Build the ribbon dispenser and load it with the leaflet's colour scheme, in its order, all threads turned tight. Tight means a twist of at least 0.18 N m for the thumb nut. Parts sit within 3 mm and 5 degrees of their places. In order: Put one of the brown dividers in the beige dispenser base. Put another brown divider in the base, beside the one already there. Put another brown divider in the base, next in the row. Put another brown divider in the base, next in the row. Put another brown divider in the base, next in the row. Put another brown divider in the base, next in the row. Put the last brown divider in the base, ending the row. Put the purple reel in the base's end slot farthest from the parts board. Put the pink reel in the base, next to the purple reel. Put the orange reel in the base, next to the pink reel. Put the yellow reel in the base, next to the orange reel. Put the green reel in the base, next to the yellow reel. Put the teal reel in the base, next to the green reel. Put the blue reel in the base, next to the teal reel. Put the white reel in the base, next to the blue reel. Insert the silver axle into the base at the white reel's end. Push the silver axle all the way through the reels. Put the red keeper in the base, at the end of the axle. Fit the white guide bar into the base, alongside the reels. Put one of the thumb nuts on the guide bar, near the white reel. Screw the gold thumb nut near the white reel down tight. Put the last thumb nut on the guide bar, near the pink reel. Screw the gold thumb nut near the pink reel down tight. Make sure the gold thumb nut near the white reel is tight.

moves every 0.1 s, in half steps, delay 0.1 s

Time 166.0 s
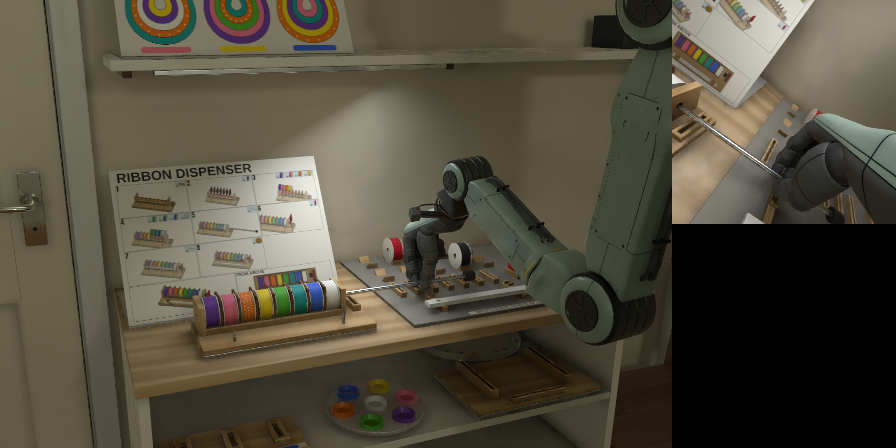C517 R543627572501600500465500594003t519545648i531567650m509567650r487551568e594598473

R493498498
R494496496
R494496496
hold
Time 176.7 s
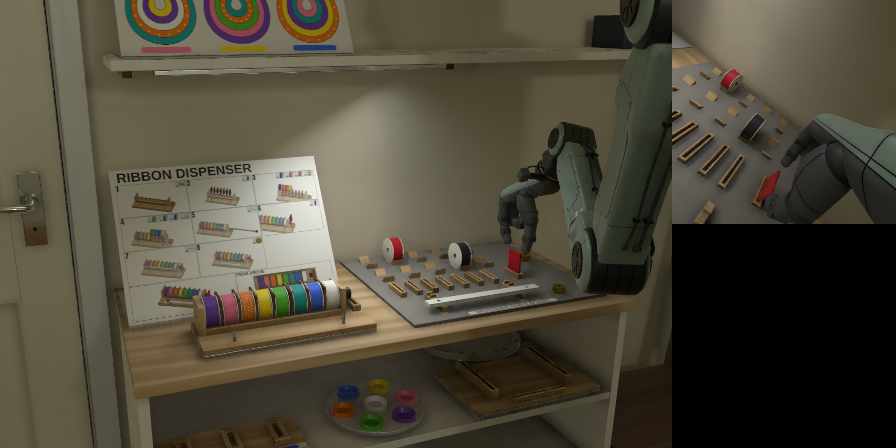C517 R597617605500600500465500594028t520524649i520589650m508552590r487548580e605591499

R500522504t500501500i500499500
R499534503
R500538500t500503500i500497500
R500530500t500505500i500494500
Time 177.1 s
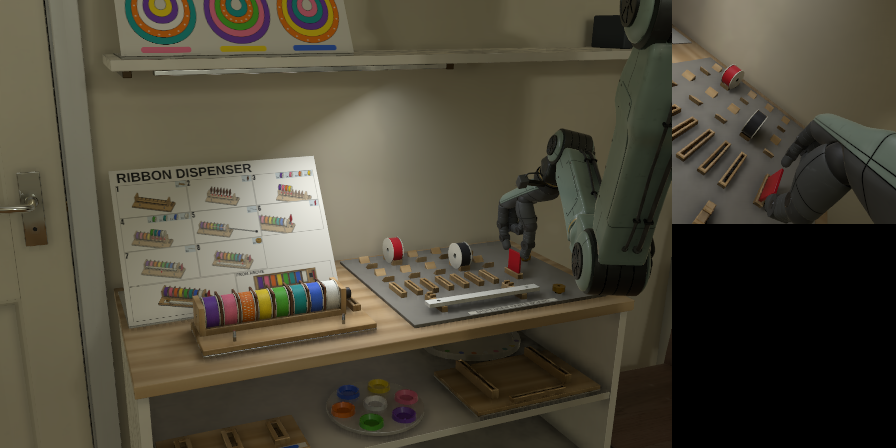C517 R597622606500600500465500594027t520524649i520588650m508552590r487548580e604592498

R500520500t500505500i500494500
Rt500505500i501494500
Rt500503499i500496499
Rt500507498i501492498m500500498r500501498
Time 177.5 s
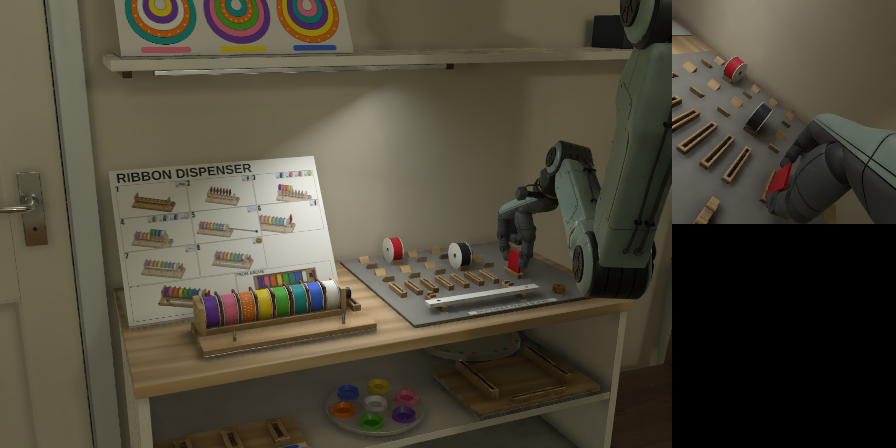C517 R597626606500600500465500594021t520528649i520584651m508552589r487548580e604592497

Rt501512497i502487497m500499496r500500496
R500498500t501513497
R500490500t501513497i501487497m500500496r500500497
R497474499i501487497m500500496r500500497
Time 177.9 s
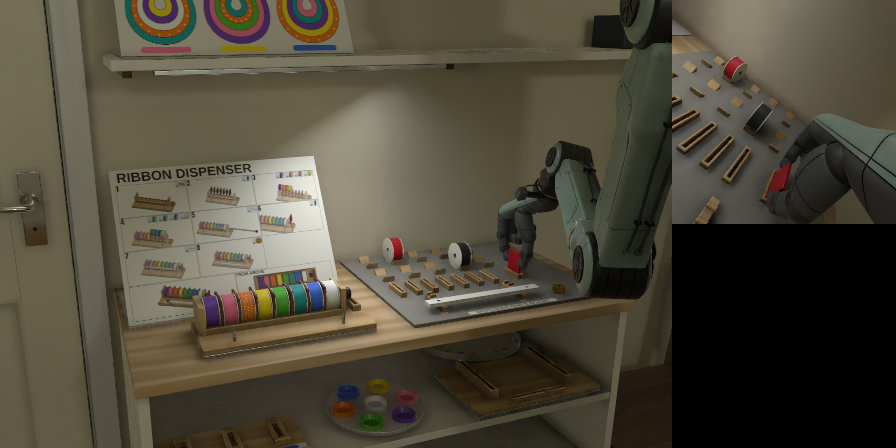C517 R597626606500600500465500594019t520529648i520583650m508551586r487548576e604592497

R489454494m500500496r500500497
R475444484m500500496r500501497
R450450470501500502500m500500496r500501497
R427464460503500501500
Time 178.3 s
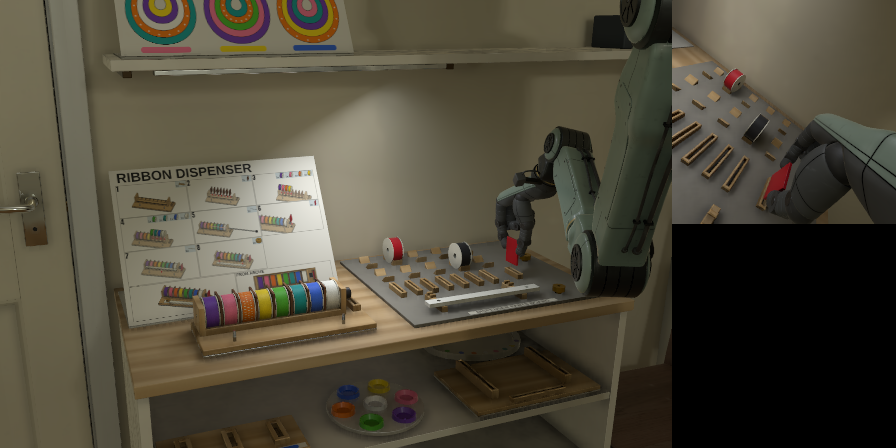C517 R593615604500600501465499594019t520529648i520582650m508552580r487549572e603592497

R416482453503500501500m500501497r500501497
R412494450
R412500450503500501500
R412500450m500502499r500502498
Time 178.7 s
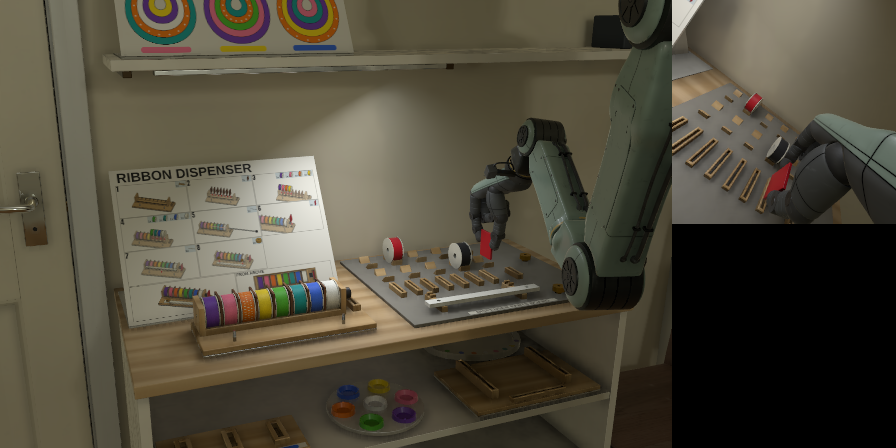C517 R577612595499600502465498594020t520529648i520582650m508552577r487550569e598594490

R412500450501500502500
R410500451503500503500
R410502451
R412500450
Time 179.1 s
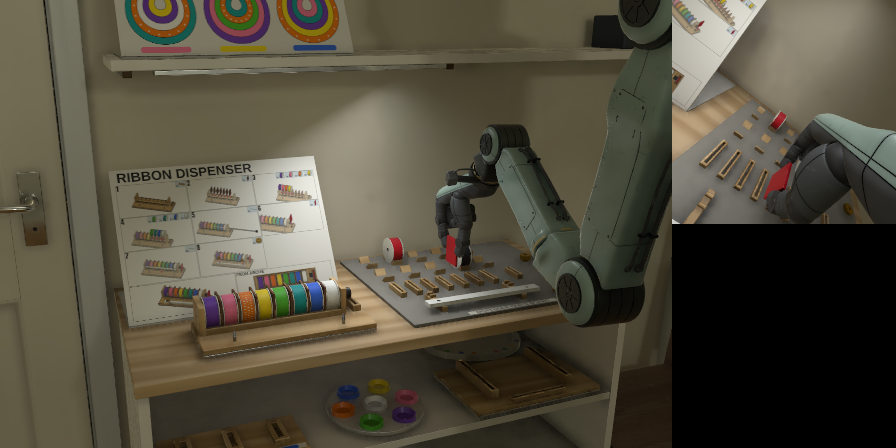C517 R557612584499600505465495594021t520529648i520582650m508554576r487552567e594597482

R413500452503498503500
R412500450
R412500450501500502500
R412500450503500501500
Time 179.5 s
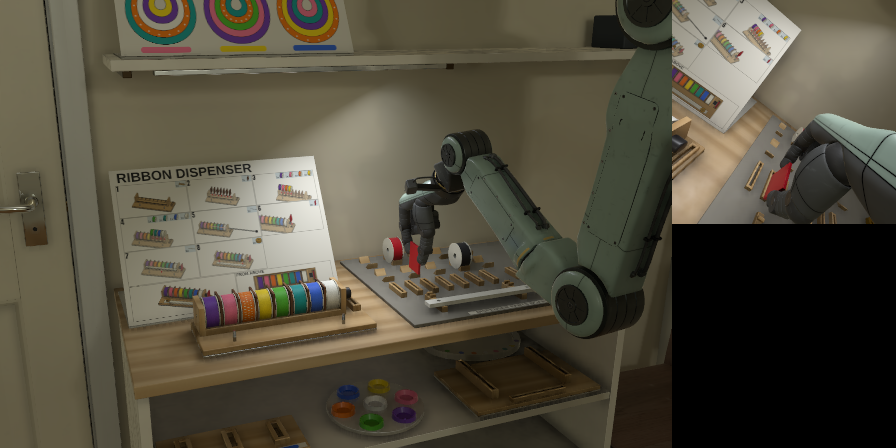C517 R534612571498600507465492593021t520529648i520582650m508554576r487552567e590597476

R412504450
R416510453501500504500
R427520462501500504500
R444528470
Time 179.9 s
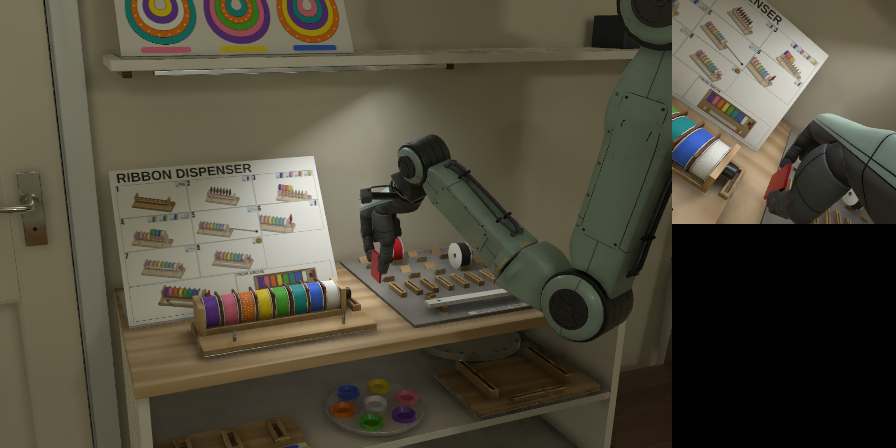C517 R517613562497600509466490593021t520529648i520582650m508554576r487552567e587597475

R466528485
R485522495
R496512500
hold
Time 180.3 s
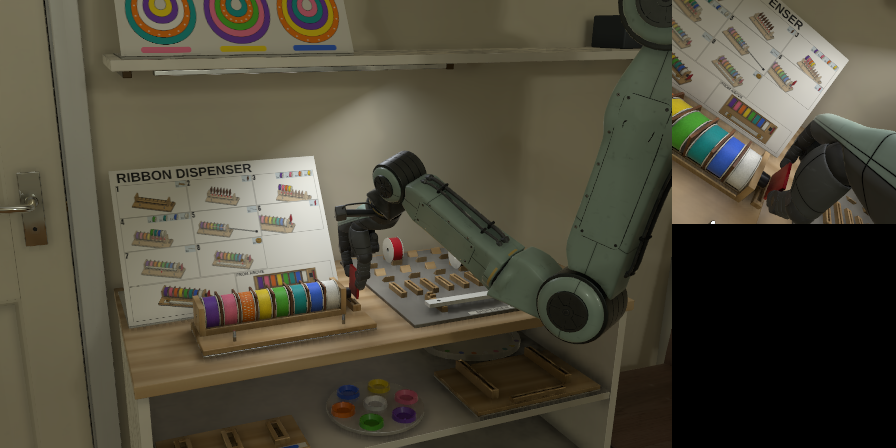C517 R509619558497599509466490593021t520529648i520582650m508554576r487552567e586597474

hold
hold
R497500499501500502500
R497502497
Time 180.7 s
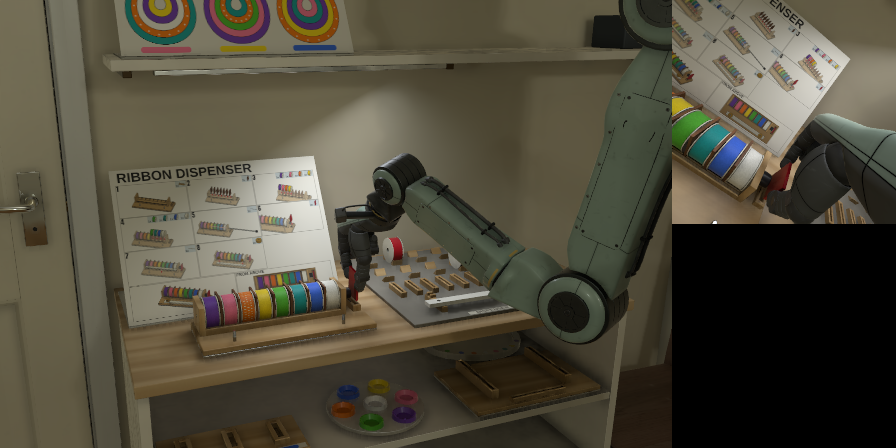C517 R508619558496599509466490593021t520529648i520582650m508554576r487552567e586597473

R497504499501500502500
hold
R500504500
R502508499
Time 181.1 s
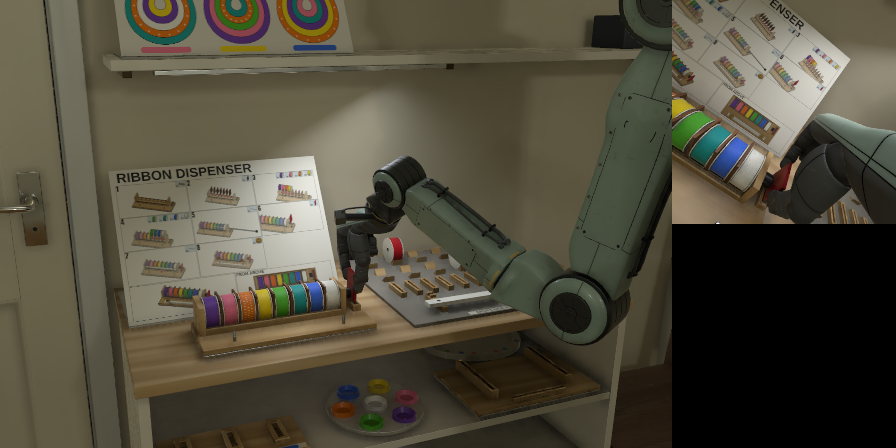C517 R508620558495599510466489593021t520529648i520582650m508554576r487552567e586597473

R501508497
R501506497
R499506498497500499500
R499508503495500498500
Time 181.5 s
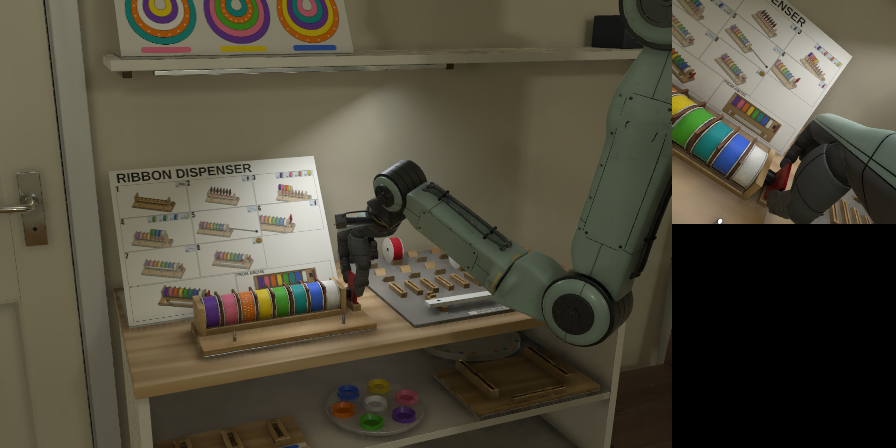C517 R508622557495599509466490593020t520529648i520583650m508554576r487552567e587597473

R498510505492500497500
R498510507488500496500
R498508507488500496500
R499504503492500497500
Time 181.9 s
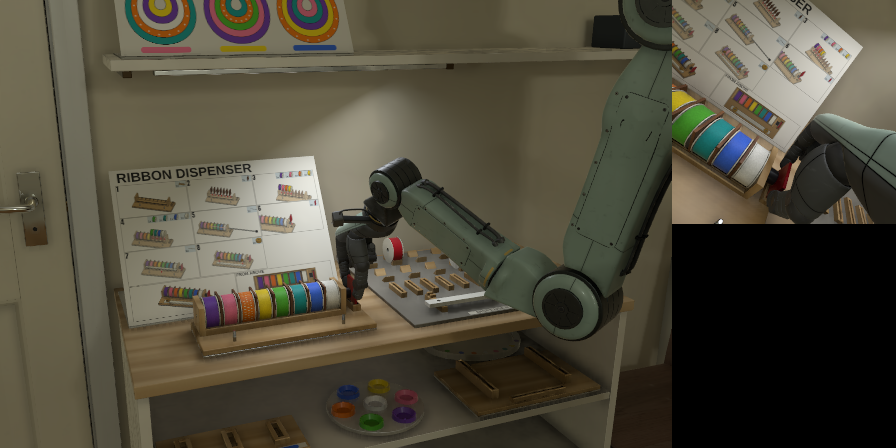C517 R508624559498600501465498594021t520529648i520583650m508554576r487552567e584596476

R498500501
hold
R500500500
Rt501510498i501490498
Rt500503500i500497500
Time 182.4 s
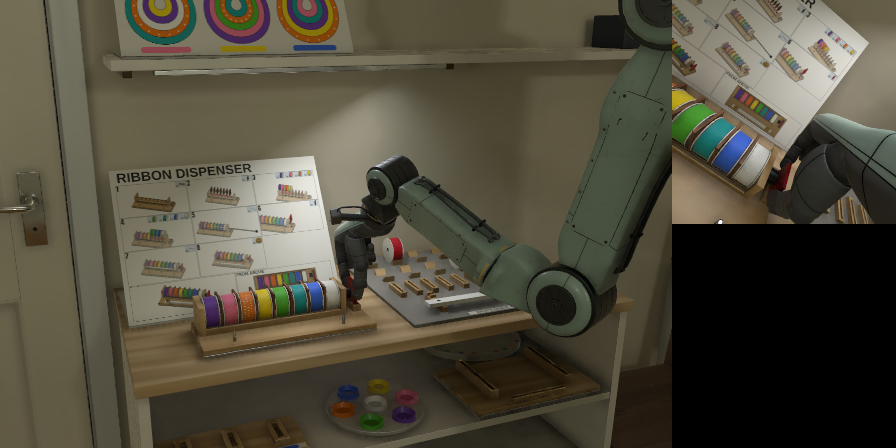C517 R508624559499600500465499594021t520529648i520583650m508554576r487552567e583596477

Rt500499500i500501500
hold
Rt500499500i500501500
hold
Rt500499500i500501500
hold
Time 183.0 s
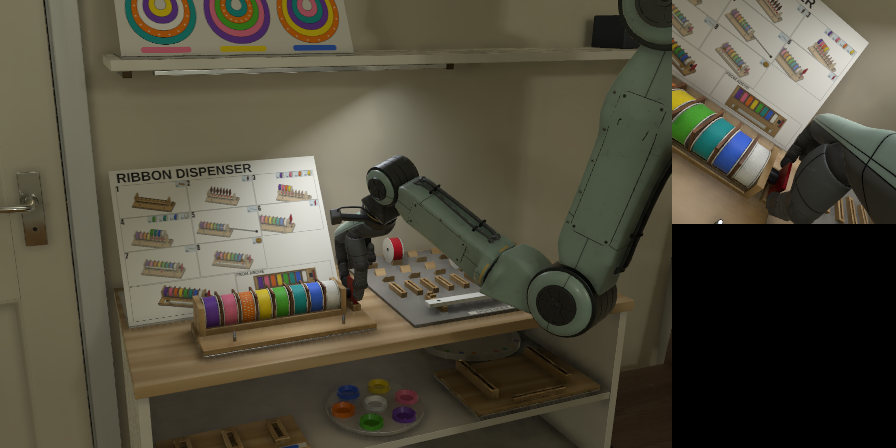C517 R508624559499600500465499594025t519526648i520585650m508554576r487552567e583596477

hold
Ri500501500m500499503r500499503
R500496500i500502500m500499507r500498506
R500484500t500498500i500503500m500500507r500499506
R500468500m500500507r500499507
R504458500t500498500m500499506r500499506
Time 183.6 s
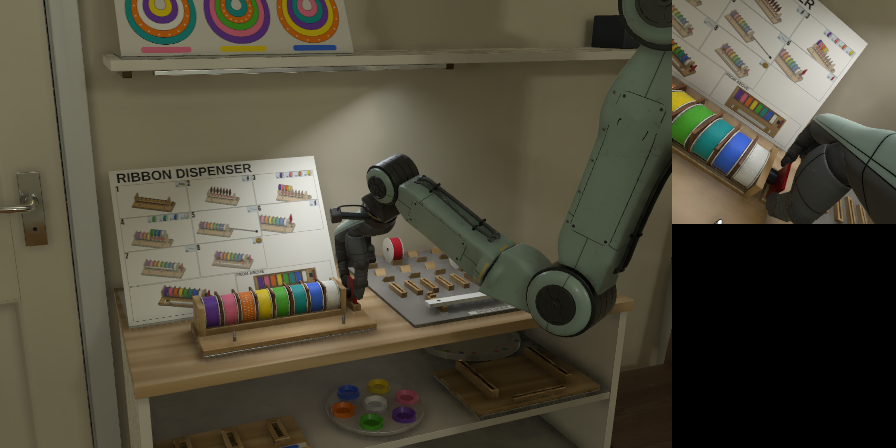C517 R508623559499600500465499594026t519526648i520587650m508553582r487550572e583596477

R513456501t500502500i500497500m500499506r500498506
R538468505502500499500t500505500i500494500
R566482509503500501500i500494500
R586498512503500501500t500504500i500494500
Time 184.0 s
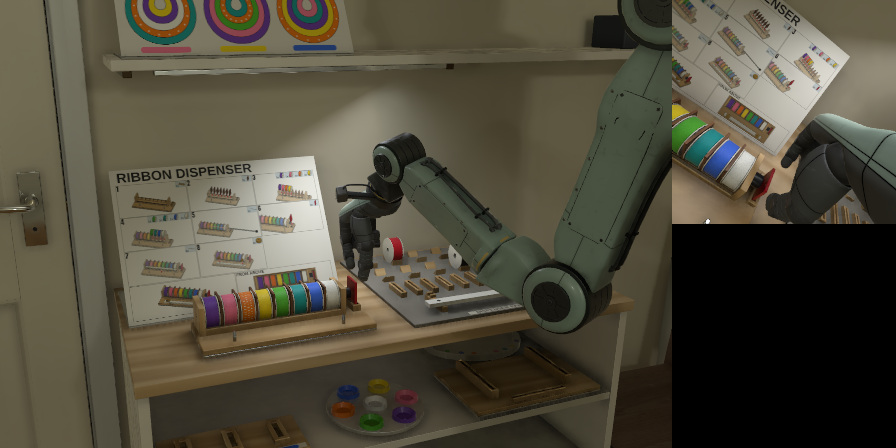C517 R512614559498600501466498594023t519527648i520586650m508552589r487548580e583596478

R596506515504500500500t500503500i500495500
R598514514504500500500t500503500
R597514512504500500500t500504500i500498500
R599514513504500500500t500501500i500496499m500500499r500500499
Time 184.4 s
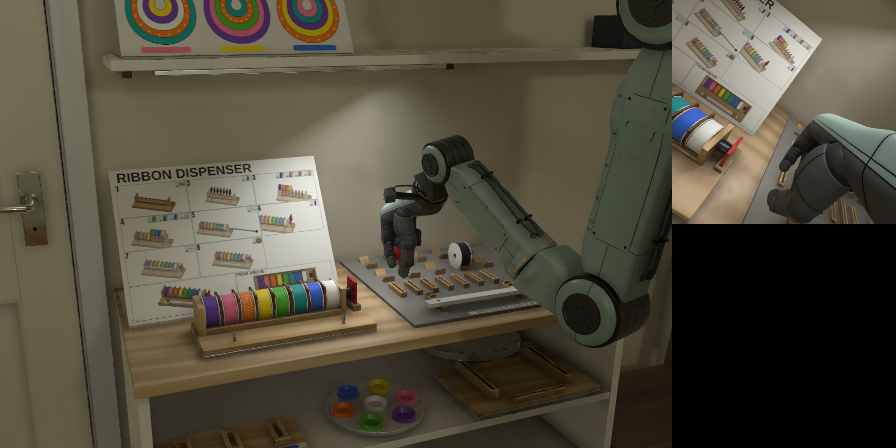C517 R535615562497600504465495594015t519531649i520579650m508552590r487548580e596599469

R599514513504500499500t500505499i501493498m500500497r500500497
R598516514504500499500t500501500i500501500m499500500r500500499
R595516513504500500500i500503501r500500501
R588514511504500500500
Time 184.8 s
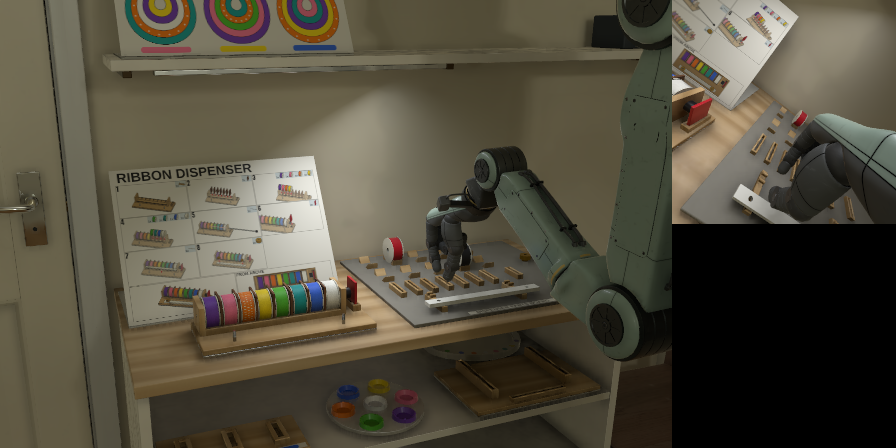C517 R557618565496600507465492593011t519535648i521576650m508552589r487548578e601599460

R575510510504500499500
R552506508
R532506505502502499500
R516504502
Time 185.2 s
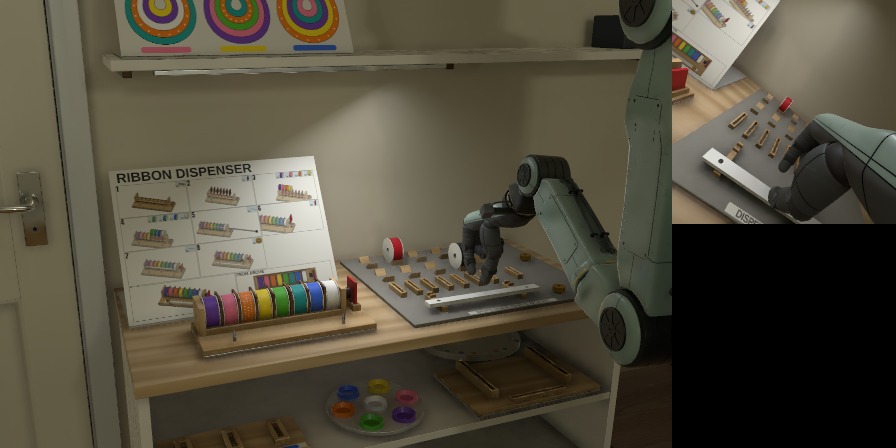C517 R571620567496599509465490593012t519534648i521578650m507552590r487548580e601599457

hold
hold
hold
R499510498
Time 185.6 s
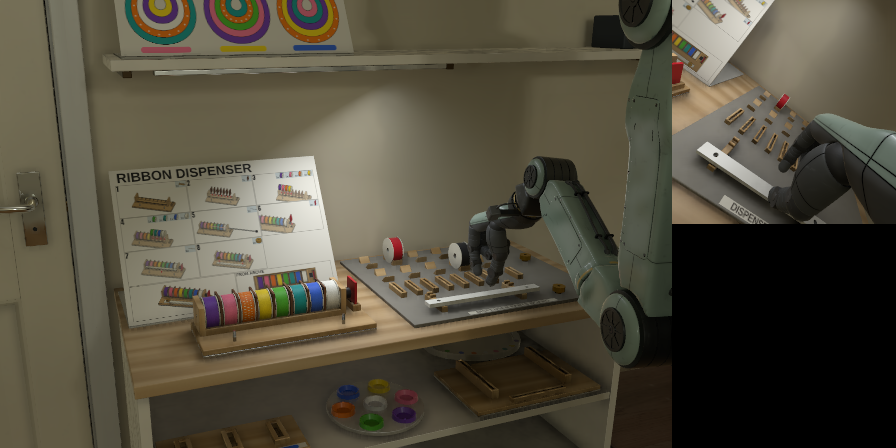C517 R573621567496599510465489593012t519534648i521578650m507552590r487548580e601599456

R499522498
R499534498
R501540497t500501500i500497500
R502534499t500505500i500494500
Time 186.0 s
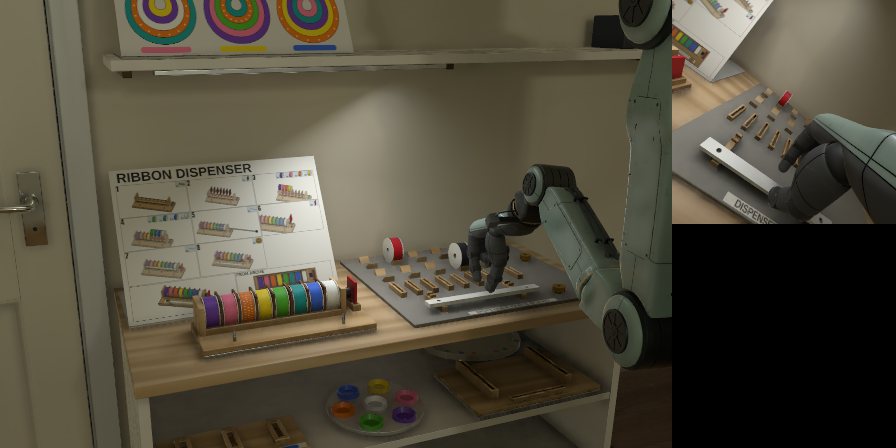C517 R572626567496599510465490593012t519534648i521578650m507552590r487548580e602599454

R500522500i500494500
R500510500t500504500i500494500
R500504500t500501500i500497499
Rt500505499i501493498m500500498r500500498
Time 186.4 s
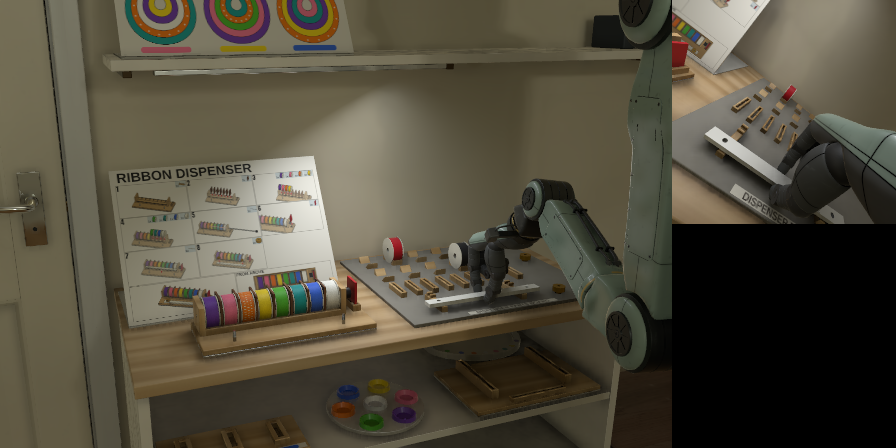C517 R573630567496599510465489593007t519537649i521573651m507552590r487548580e602599453

Rt501509497i502490496m501500496r500500496
R500500500t501510497i502490497
R500492500m500500496r500500496
R500478500m500500496r500500497
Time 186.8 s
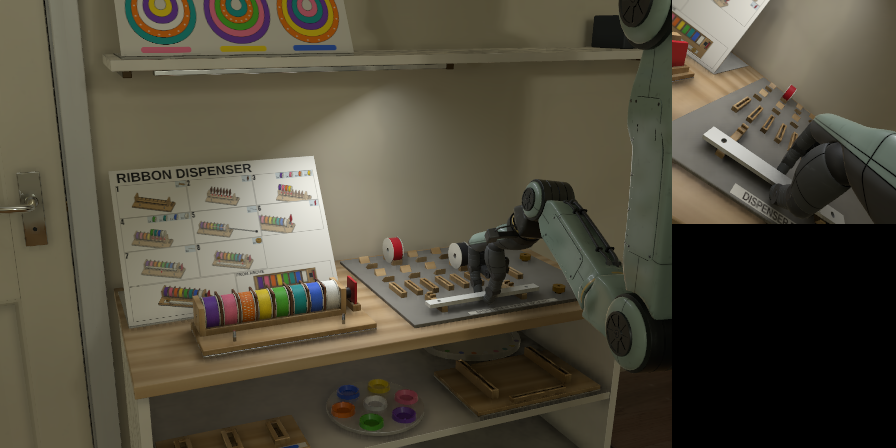C517 R573630567496599510465489593006t519538648i522572650m508553585r487548575e602599453

R497460499m500500496r500500497
R490446497m500500496r500501497
R465452486
R439466474m500500496r500501497
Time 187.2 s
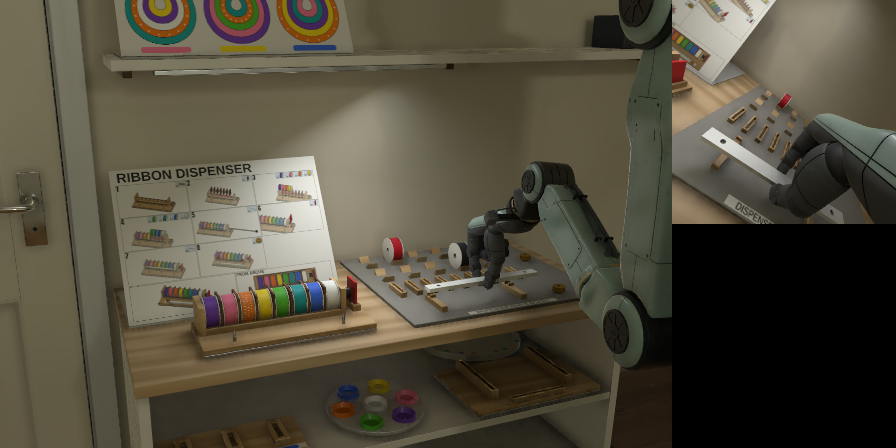C517 R569620566496599510465489593006t519538648i522572650m508553580r487549571e602599455

R419482467
R408494462m500501497r500501497
R403502460
R403502460503498501500
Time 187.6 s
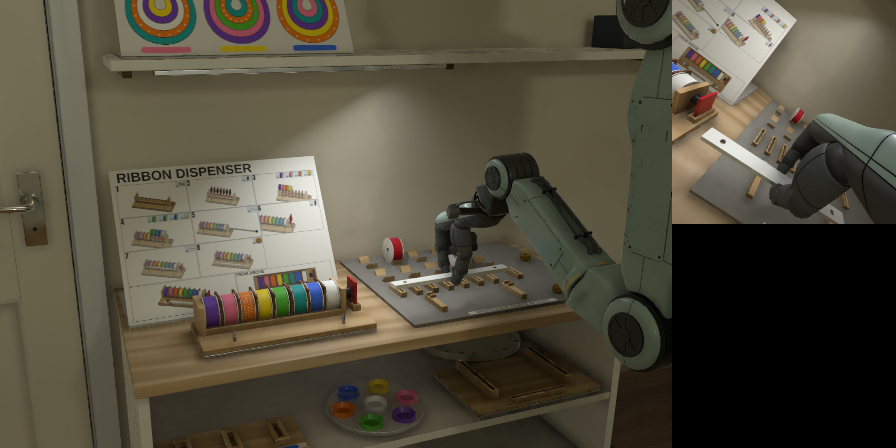C517 R552618559497599510466489593006t519538648i522572650m508553577r487550568e603599455

R403502460i501491497m500500499r500501499
R403502460
R404502462
R406504461499500503500
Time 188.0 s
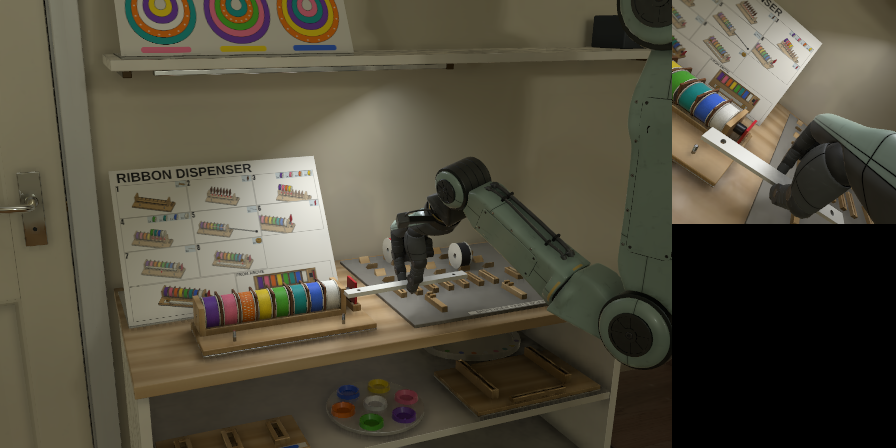C517 R528618549497599512465488593006t519538648i522572650m508554576r487551567e601599460

R406502461
R403502460501500502500
R403502460
R405502459501498502500
